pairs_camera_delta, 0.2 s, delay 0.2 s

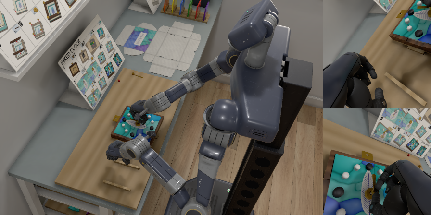R -107 61 1630, -6 67 74, -71 -55 44, 2, tips 17 34 106, 19 57 109, 7 45 63, -10 43 57, -22 42 52. L -169 213 1465, -6 67 74, 73 54 -43, 11, tips 17 -29 107, 18 -65 108, 6 -44 74, -10 -40 66, -21 -39 60. Base. Camera 1330, 6 -67 -74

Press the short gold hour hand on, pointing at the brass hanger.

R: position x=-1 y=+7 z=+8 rotation rx=+0.0 ry=-0.1 rz=+0.0 grip=-2 thumb thumb_x=+1 thumb_y=+12 thumb_z=-7 index index_x=+2 index_y=-14 index_z=-9 middle middle_x=+0 middle_y=+0 middle_z=+0 ring ring_x=+0 ring_y=+0 ring_z=+0 little little_x=+0 little_y=+0 little_z=+0 | L: position x=+0 y=+0 z=+0 grip=-1 thumb thumb_x=+0 thumb_y=+0 thumb_z=+0 index index_x=+0 index_y=+0 index_z=+0 middle middle_x=-1 middle_y=+0 middle_z=+0 ring ring_x=+0 ring_y=+0 ring_z=+0 little little_x=+0 little_y=-1 little_z=+0 | base forward=+0 left=+0 turn_left=+0.0
